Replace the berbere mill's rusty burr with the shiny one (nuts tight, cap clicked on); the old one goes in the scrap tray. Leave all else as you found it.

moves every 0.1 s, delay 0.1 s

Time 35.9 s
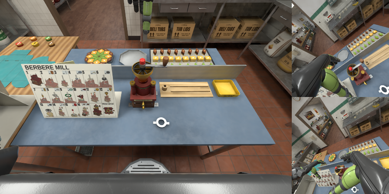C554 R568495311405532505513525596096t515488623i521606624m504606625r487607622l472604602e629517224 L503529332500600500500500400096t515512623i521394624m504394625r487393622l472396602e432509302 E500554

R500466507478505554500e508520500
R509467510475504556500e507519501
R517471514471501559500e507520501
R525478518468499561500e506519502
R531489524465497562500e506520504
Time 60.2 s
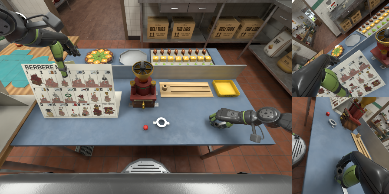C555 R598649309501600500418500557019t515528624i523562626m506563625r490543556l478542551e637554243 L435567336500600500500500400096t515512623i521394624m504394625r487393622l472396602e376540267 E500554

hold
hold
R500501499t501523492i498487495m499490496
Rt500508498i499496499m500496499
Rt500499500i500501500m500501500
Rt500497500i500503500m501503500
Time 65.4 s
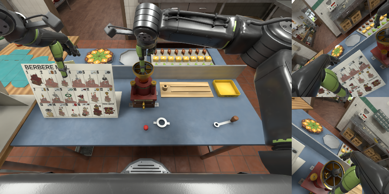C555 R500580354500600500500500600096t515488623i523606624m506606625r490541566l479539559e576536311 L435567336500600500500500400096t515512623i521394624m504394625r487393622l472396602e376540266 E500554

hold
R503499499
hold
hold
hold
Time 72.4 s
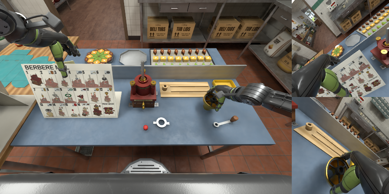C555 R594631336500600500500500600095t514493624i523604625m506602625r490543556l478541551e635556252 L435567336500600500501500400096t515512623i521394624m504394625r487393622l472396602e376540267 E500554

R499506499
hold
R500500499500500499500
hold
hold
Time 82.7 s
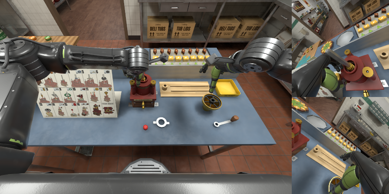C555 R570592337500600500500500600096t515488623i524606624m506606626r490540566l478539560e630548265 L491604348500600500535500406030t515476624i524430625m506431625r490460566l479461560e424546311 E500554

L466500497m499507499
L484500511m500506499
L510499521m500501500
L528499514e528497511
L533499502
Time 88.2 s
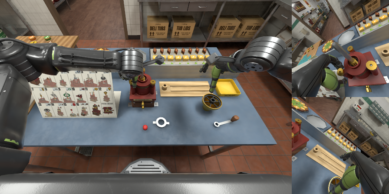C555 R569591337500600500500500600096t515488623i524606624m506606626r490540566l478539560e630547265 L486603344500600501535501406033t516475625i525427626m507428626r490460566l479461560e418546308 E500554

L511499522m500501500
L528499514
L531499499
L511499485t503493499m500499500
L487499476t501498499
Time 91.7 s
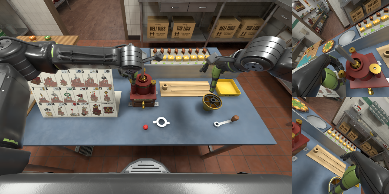C555 R570591337500600500500500600096t515488623i524606624m506606626r490540566l478539560e631547265 L487601347500600500535500406019t515470624i524436625m506436625r490460559l479461553e420545309 E500554

L499474495e501485499
L498479485500499500500r500499499l500499499e498486498
L497496469e496496498
L496515459500499500500
L497527460500498500500r500499499l500499499
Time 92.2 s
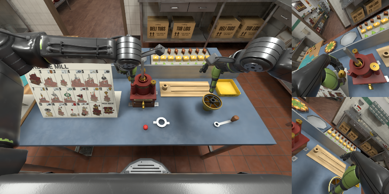C555 R570591337500600500500500600096t515488623i524606624m506606626r490540566l478539560e631547265 L486593341500600500536500407019t515470624i524436625m506436625r490459557l478459552e419540308 E500554

L497534465499498500500e505517503
Re500503502 L497538469499498500500e508511503
L497540471500498500500e511512504
L497542472500498501500e511523504
L498542474499498500500e510528503
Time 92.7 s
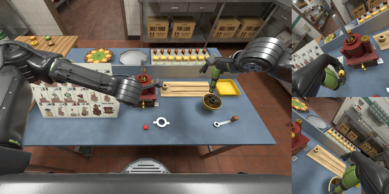C555 R570592337500600500500500600096t515488623i524606624m506606626r490540566l478539560e631548266 L485612322500600500539500408019t515470624i524436625m506436625r490458556l478458551e421548310 E500554

L497543477499498500500
L498543480500498500500
L498543483500498500500
L498539487e509526496
L499530493e505519496
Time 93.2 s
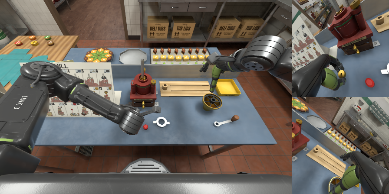C555 R570591337500600500500500600096t515488623i524606624m506606626r490540566l478539560e631548266 L485636311500600500542500409019t515470624i524436625m506436625r490458556l478458551e427565310 E500554

L499520497e500517495
L499515498
L499509499
hold
hold
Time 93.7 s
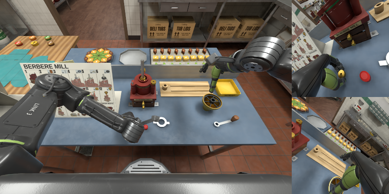C555 R570591337500600500500500600096t515488623i524606624m506606626r490540566l478539560e631548266 L485648309500600500543500410019t515470624i524437625m506436625r490458556l478458551e428573308 E500554

hold
Rt500512501i500488501m500489499 Lt501493498i499503499m500503499
Lt500499500i500500501m500501500
Rt500514501i500487500m500489500 Lt500502500i500498500m500498500
Ri500490499m500487500 Lt500504500i500496500m500496500
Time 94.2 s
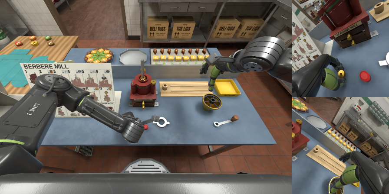C555 R570591337500600500500500600083t515497624i524594626m506596625r490540566l478539560e631548266 L485648310500600500543500410021t515471624i524436626m506436625r490458556l478458551e428573308 E500554

Rt500506500i500488500m500487500 Lt500510500i500489500m500489500r500501502l500501501
Rt500503499i500487500m500488500 Lt500512500i500487500m500489500r500503503l501503503
Rt500501498i500493500m500489500 Lt500512500i500487500r500501506l500501504
Rt500508499i500495500m500495500 Li500490500m500495500r500501504l500501503
Rt500510500i500497500m500495500 Lt500501500r500500503l500500506
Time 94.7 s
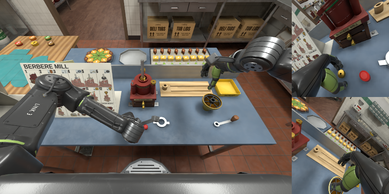C555 R570591337500600500500500600057t515506625i524579625m506578625r490540566l478539560e631548266 L485648309500600500543500410045t515484624i524423625m506424625r490460560l478460554e428574308 E500554

Rt500511500i500497500m500498500 Lt500497500r500500502
Rt500503500i500496500m500496500r500500499 Li500498500r500500502
Rt500503500i500499500m500499500r500501500 Li500501500m500500501r500500504
Rt501506499i499497500m500497499r500500499l501500499 Lt500495500m500501500r500500503
Rt501515497i499494499m500494498r500500497l501500497 Lt501490499i500505500m500504499r500499499l501500498
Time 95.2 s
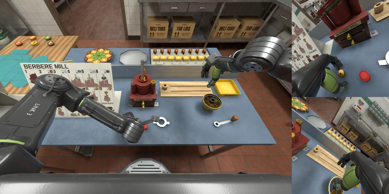C555 R570591337500600500500500600043t515516625i524574625m506574625r490540566l478539560e631548266 L485648309500600500543500410046t515482624i524420625m506423625r490460565l478460559e428574308 E500554

Rt500501500i500501500m500501500r500500501l501500500 Lt501486498i500507500m500507499r500500497
Rr500500501l500500501 Lt501487498i499508500m500507499l501499497
Lt499507501i500502500m500498501r500500502l500500502
L499500499500500500500r500500502l500500502
L499493498
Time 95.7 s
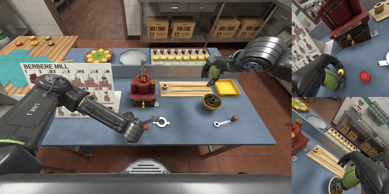C555 R570591337500600500500500600040t515519624i524575625m506575625r490540566l479539560e631548266 L485648309500600500543500410032t515474624i523426625m506428625r491460564l479460558e428574308 E500554

L499481498t500506501i501498501r500500501l500501501
R490498500500501500500 L498470500
R474496503500503500500 L495463501500502500500e491475504
R459495506500505500500 L490458504500504500500i500501500e485469502
R452495507500507500500 L484455508500505500500e475464498
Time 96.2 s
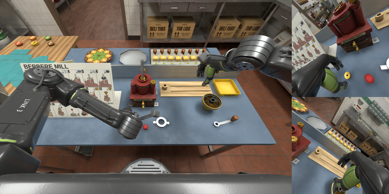C555 R562591339500600500503500600041t515519624i524575625m506575625r490540566l479539560e628548271 L483634310500600500541500409043t515482625i524424626m506425625r491460566l479461560e425567310 E500554

R451496507500508499500 L479455510500506500500e468463492
R451496507500509499500 L477456511500506500500
R451497506500510500500e454493543 L475458511500507500500
R452498506500510500500e453493538 L473459513500508500500
R452500506500509500500e449497534 L471459514500508500500
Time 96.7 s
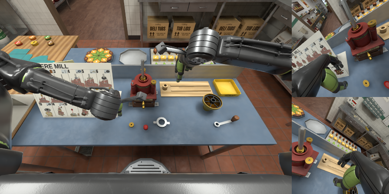C555 R537589343500600500519500598041t515519624i524575625m506575625r490540566l479539560e609544296 L472610316500600500529500404043t515482625i524425626m506425625r491460566l479461560e408548303 E500554

R452502507501508500500e448499529 L471460515500508499500
R457509506501507500500 L470462515500508499500
R466517505500506500500 L470462515500508500500
R478517502500504500500 L470461515500507500500
R491508500 L471462516500507500500
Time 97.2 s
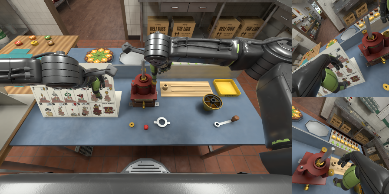C555 R515595346501600499533500594041t515519624i524575625m506575625r490540566l479539560e584546310 L456590325500600500515500401043t515482625i524425626m506425625r491460566l479461560e387537282 E500554

R500501499 L471462516501507500500
L470463516501507501500
L470465516500506501500
L471467515500505500500e494496484
L479475511
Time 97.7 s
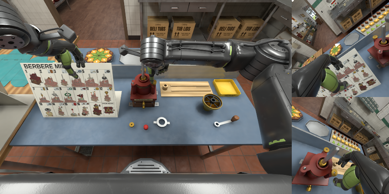C555 R513596347500600500533500594041t515519624i524575625m506575625r490540566l479539560e581547311 L438570334500600500503500400043t515482625i524425626m506425625r491460566l479461560e377536267 E500554

L491488504
L500497500500501501500
R502499499
hold
hold
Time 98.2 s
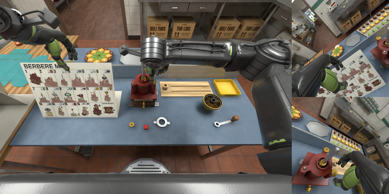C555 R514596347500600500533500594041t515519624i524575625m506575625r490540566l479539560e581547311 L434566336500600500500500400043t515482625i524425626m506425625r491460566l479461560e376535264 E500554

hold
R502499499 L502499498
L503499498
L503499499
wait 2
R501501499t500502500i500499500
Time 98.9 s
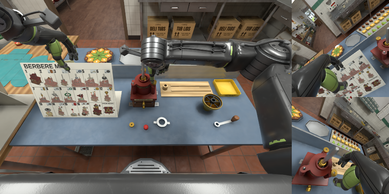C555 R514596347500600500533500594041t515519624i524575625m506575625r490540566l479539560e582547311 L435566336500600500500500400043t515482625i524425626m506425625r491460566l479461560e377535264 E500554

R502509498500501500500t500506500i500496500m500496500
R503517498
R502519498i500495500m500496500
R502516498t500504499i500498500m500499500
R501508499t501516496i499493499m500493498r500500498l500500498
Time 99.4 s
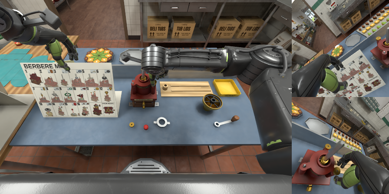C555 R514603346500600500534500594031t515524624i524570625m506571625r490540566l479539560e582551311 L435566336500600500500500400043t515482625i524425626m506425625r491460566l479461560e377535264 E500554

Rt500505499i500498500m500498500r499500500l501500500
Rt501512497i499493498m500493498r500500498l500500498
Rt500493501i500501500m500502501r500500501l500500501
Rm500502501
Rt500491502i501502501m500504502
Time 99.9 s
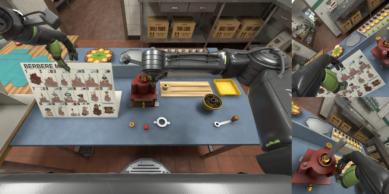C555 R514604346500600500534500594023t515529623i523568625m506567624r490540565l478539559e582552311 L435566336500600500500500400043t515482625i524425626m506425625r491460566l479461560e377535264 E500554

Rt500496501m500502501r500500501
R502499499t500500501
Rt500502500i500499500
R501499499
hold
Rm500499500
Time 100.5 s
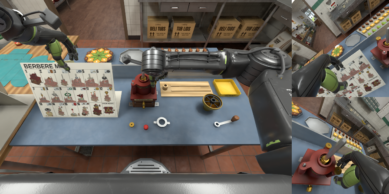C555 R514604346500600500534500594030t515524625i524569626m506569626r490540566l478539560e582552311 L435566336500600500500500400043t515482625i524425626m506425625r491460566l479461560e377535264 E500554

R494499502
R483499507e482498505
R489499509e489498503
R513498508e512498497
R529499499e526499493
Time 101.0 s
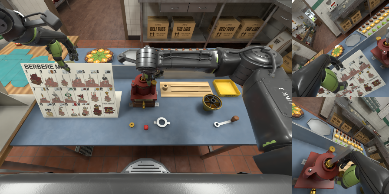C555 R511605350500600500534500594029t515524625i524569626m506568626r490540566l478539560e578552312 L435567336500600500500500400043t515482625i524425626m506425625r491460566l479461560e377535264 E500554

R531499483e528499491
R517499478t494507499
R488499484
R471501497
R470498514
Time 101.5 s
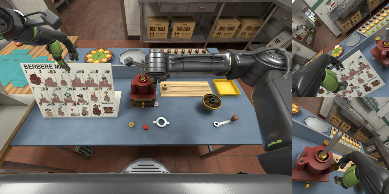C555 R515605344500600500535500594031t514525625i524573626m506568626r490540566l478539560e583552310 L435566336500600500500500400043t515482625i524425626m506425625r491460566l479461560e376535265 E500554

R486498519t501500500i500494499
R512498514
R530499500i499500500e526497493
R532499483i500501500
R517500478t493506499
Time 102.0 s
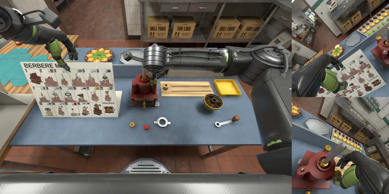C555 R517603348500600500534500594034t520519625i524568625m506569626r490540566l478539560e583550311 L435565336500600500500500400043t515482625i524425626m506425625r491460566l479461560e377534264 E500554

R488498484
R471499498t499501500
R470499514
R486499518i500494499
R512499514e511498497
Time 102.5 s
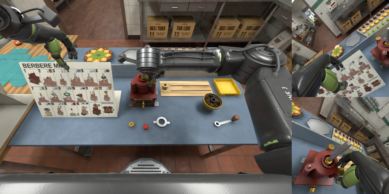C555 R510603348500600500534500594029t514525625i524570625m506570626r490540566l478539560e578551312 L435565336500600500500500400043t515482625i524425626m506425625r491460566l479461560e377534264 E500554

R530498501i500499500e528497492
R532499484e529497491
R517501479
R489500483t498504499
R471497497
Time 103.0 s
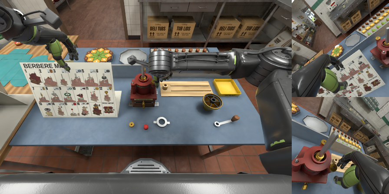C555 R518604344500600500534500594029t515524625i524568625m506569626r490540566l478539560e586551309 L435565336500600500500500400043t515482625i524425626m506425625r491460566l479461560e376534265 E500554

R470499514t500500499i500499500
R485499519t500499500i500494499
R512499514i500498500
R530499500e529498492
R532499483e529498491
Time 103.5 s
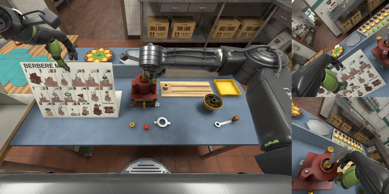C555 R514604350500600500534500594032t519521625i524568626m506569626r490540566l478539560e580551311 L435566336500600500500500400043t515482625i524425626m506425625r491460566l479461560e378535264 E500554

R517500479t494506499i500501500e515500495
R489500483e488503504
R471498498t500501500e473500509
R470501514e470499509
R485499519i500494499
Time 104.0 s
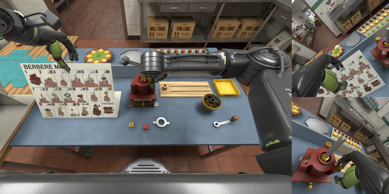C555 R512604345500600500535500594031t514525624i524572626m506570626r490540566l478539560e580552311 L435566336500600500500500400043t515482625i524425626m506425625r491460566l479461560e376535264 E500554

R512498513
R530497501i500499500
R532500484
R517500479t494506499
R488500484
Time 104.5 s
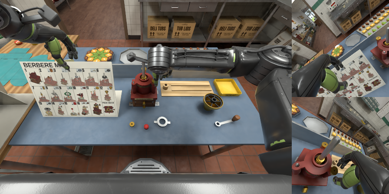C555 R520603346500600500534500594030t516523625i524569626m506569626r490540566l478539560e586550310 L435564336500600500500500400043t515482625i524425626m506425625r491460566l479461560e377534265 E500554

R470499498t500501500
R470499514e472499508
R486499518e486495504
R513499514
R530500500
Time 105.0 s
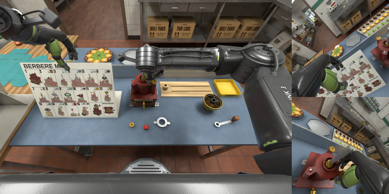C555 R511603349501600500534500594029t515525625i524569626m506569626r490540566l478539560e578550312 L435566336500600500500500400043t515482625i524425626m506425625r491460566l479461560e377534264 E500554

R531497484501500501500
R517499479t494506499
R489499484
R471499498
R469499514
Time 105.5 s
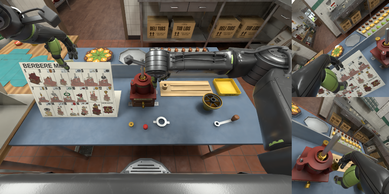C555 R515603344500600501535499594030t515525625i524573626m506569626r490540566l478539560e583551310 L435565336500600500500500400043t515482625i524425626m506425625r491460566l479461560e376534265 E500554

R485500518e485496504
R513499513e511496497
R531498501
R532499484t499501500
R517500479t494506499
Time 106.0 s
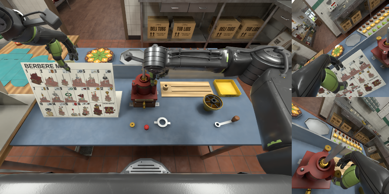C555 R517604348500600500534500594034t519519625i524569626m506569626r490540566l478539560e584551311 L435566336500600500500500400043t515482625i524425626m506425625r491460566l479461560e377535264 E500554

R488500484
R470500498t500501500
R469499514
R478499516e477496506
R490499508e491497502
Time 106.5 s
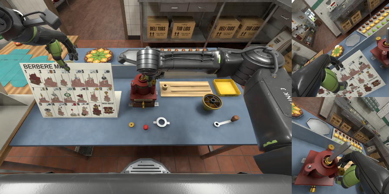C555 R509604347500600500534500594029t515525625i524569626m506570626r490540566l478539560e578552312 L435566336500600500500500400043t515482625i524425626m506425625r491460566l479461560e376535264 E500554

hold
hold
R500500500 L502501499500500500500
L500499499
R507498501
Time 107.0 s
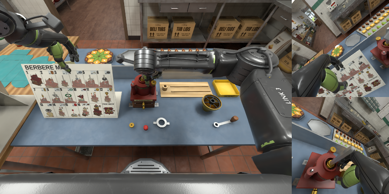C555 R508606349500600500534500594028t515525625i523568626m506569626r490540566l478539560e575553312 L435568336500600500500500400043t515482625i524425626m506425625r491460566l479461560e376535264 E500554

R522498504i501501500
R532499498
R531499484
R517500479t493506499i499500500
R489500483t497504499e489500504
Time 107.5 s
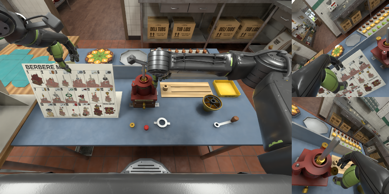C555 R520605346500600500534500594030t516523625i524569626m506569626r490540566l478539560e586553309 L435568336500600500500500400043t515482625i524425626m506425625r491460566l479461560e377535264 E500554

R472500497t500501500e473499509
R470499514t501500500e469497509
R486499519i501494499e486498504
R512499514
R530497501i500499500
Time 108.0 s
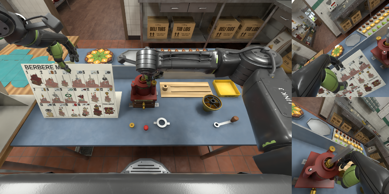C555 R511605349500600500534500594028t515525625i524569625m506569626r490540566l478539560e578552312 L435568336500600500500500400043t515482625i524425626m506425625r491460566l479461560e377535264 E500554

R532499483
R517500479t493506499
R489500484
R471499497t499501500
R470499514
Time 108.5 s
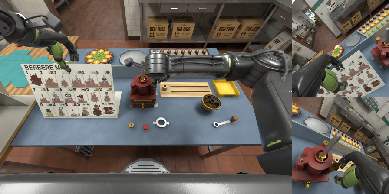C555 R515605344500600501535499594030t514525625i523572626m506569626r490540566l478539560e583553310 L435567336500600500500500400043t515482625i524425626m506425625r491460566l479461560e375535264 E500554

R485499519e486497504
R512499514t501500500e511496497
R530499500e528499492
R532499483e528501491
R517501479t494506499e515502495
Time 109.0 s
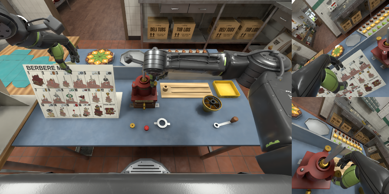C555 R517606348500600500534500594034t520519625i523569626m506569626r490540566l478539560e584553310 L435569336500600500500500400043t515482625i524425626m506425625r491460566l479461560e377535264 E500554

R489499484t497504499e489501504
R471498498t499501500e470498510
R470500514
R485498518
R513498513
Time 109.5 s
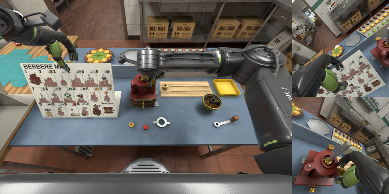C555 R510604348500600500534500594029t515525625i523569626m506570626r490540566l478539560e578552312 L435566336500600500500500400043t515482625i524425626m506425625r491460566l479461560e376535264 E500554

R531499501
R532499484
R517500479t494506499
R488500484t498504499
R470499498t500501500e471498509
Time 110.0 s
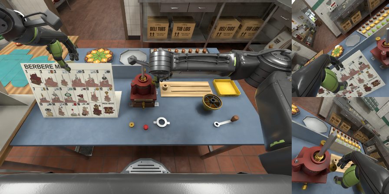C555 R518604344499600500534500594029t515525625i523569626m506569626r490540566l478539560e586552309 L435566336500600500500500400043t515482625i524425626m506425625r491460566l479461560e376535265 E500554

R469499514
R486499519
R513500513
R530498500
R532499483
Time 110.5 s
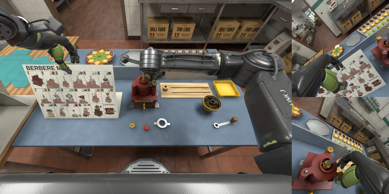C555 R514606350500600500534500594032t519522625i523569626m506569626r490540566l478539560e581554311 L435569336501600500501500400043t515482625i524425626m506425625r491460566l479461560e377536263 E500554

R517500479t494505499
R488499484e487498505
R471499498
R470499514
R485498519
